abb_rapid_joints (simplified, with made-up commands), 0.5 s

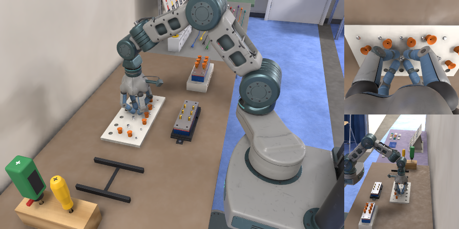R joints 62 -60 35 92 0 52 -51, 566 -160 29, 0 0 -100, 66 75 0, 19, tips 0 -19 157, 19 0 157, 0 19 157, -19 0 157. Torso joints 582. Base. Camera 164 562 654, 26 -73 -63, -94 -33 -1
MoveAbsJ [62.0,-60.5,35.2,92.5,0.4,52.3,-50.5], v10, fine, tool0;
g_MoveTo 19.2;
Set_thumb [0.0,-19.1,157.0];
Set_index [19.2,0.0,156.9];
Set_middle [0.0,19.1,156.9];
Set_ring [-19.3,0.0,157.0];
Set_torso [581.8];
Set_base [0.0,0.0,0.0];

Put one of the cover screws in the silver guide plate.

MoveAbsJ [62.0,-60.4,35.5,92.4,0.4,52.2,-50.6], v10, fine, tool0;
g_MoveTo 8.1;
Set_thumb [0.0,-13.7,157.3];
Set_index [12.1,0.0,157.6];
Set_middle [0.0,12.0,157.6];
Set_ring [-11.1,0.0,157.7];
